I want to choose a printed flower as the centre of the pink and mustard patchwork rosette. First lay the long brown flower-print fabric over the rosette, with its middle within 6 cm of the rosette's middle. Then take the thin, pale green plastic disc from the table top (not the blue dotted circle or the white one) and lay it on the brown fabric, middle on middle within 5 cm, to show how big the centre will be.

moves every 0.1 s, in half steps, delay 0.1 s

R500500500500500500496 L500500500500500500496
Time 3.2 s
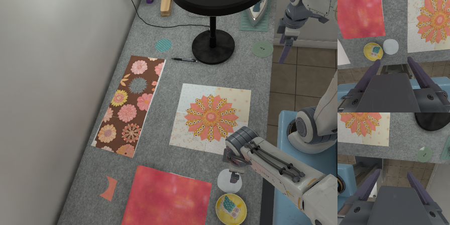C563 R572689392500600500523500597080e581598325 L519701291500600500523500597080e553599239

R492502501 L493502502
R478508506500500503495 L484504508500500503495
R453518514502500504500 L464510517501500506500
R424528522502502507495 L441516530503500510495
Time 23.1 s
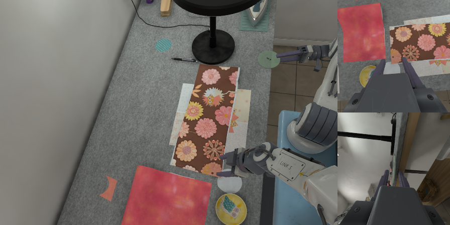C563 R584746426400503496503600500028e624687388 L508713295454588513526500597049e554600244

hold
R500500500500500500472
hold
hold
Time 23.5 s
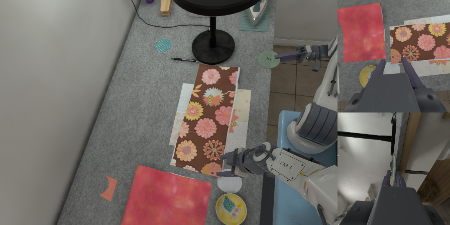C563 R584746426400503496503600500003e624687388 L508713295454588513526500597049e554600244

hold
hold
hold
R500490500
R497474498
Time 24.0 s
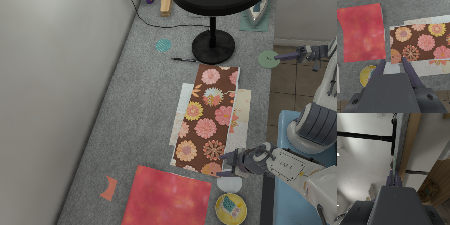C563 R584745426400502496502600500002e624687388 L508713295454588513526500597049e554600244

R486448489501496493500
R470428474501490488500
R446420455504484482500
R425424437504480478500
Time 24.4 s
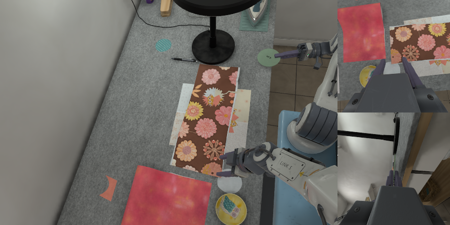C563 R582739425400505495505600500002e623678389 L508713295454588513526500597049e554600244

R407442420506480479500
R395462410505480481500
R388478403504482482500
R384488402502484484500
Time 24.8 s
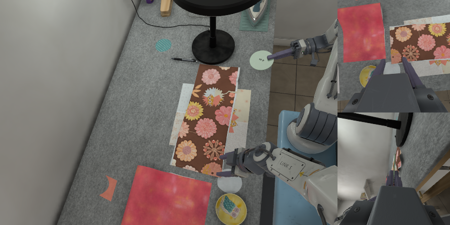C563 R569729414403517485517599504002e615655389 L508713295454588513526500597049e554600244

R384492402502486484500
R384494402504486485500
R384494402504486485500
R385492400504486485500
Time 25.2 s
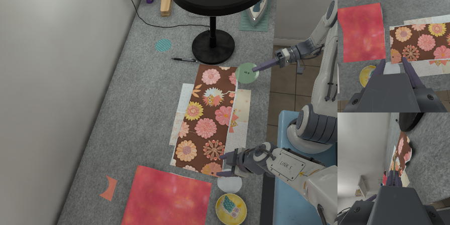C563 R550727398406526478525597508002e603642387 L508713295454588513526500597049e554600244

R385492400502486484500
R387494401502486484500
R390502407503488487500
R395512410501488488500
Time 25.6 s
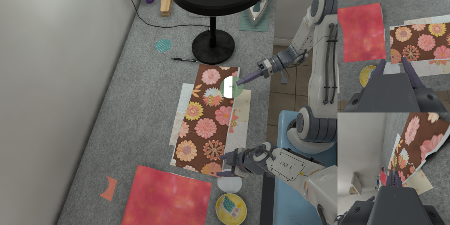C563 R532726382411534471532594512002e588633384 L508713295454588513526500597049e554600244

R403526417502492491500
R408538423501494493500
R420546433501496496500
R433548443
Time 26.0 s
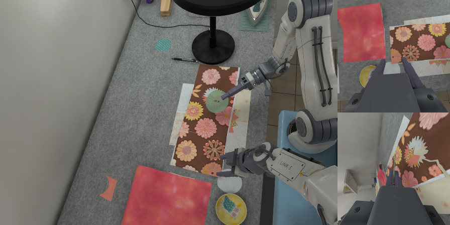C563 R515729368414540467537592515002e571631382 L508713295454588513526500597049e554600244

R454542459501498498500
R473532476
R487518490
R497510498
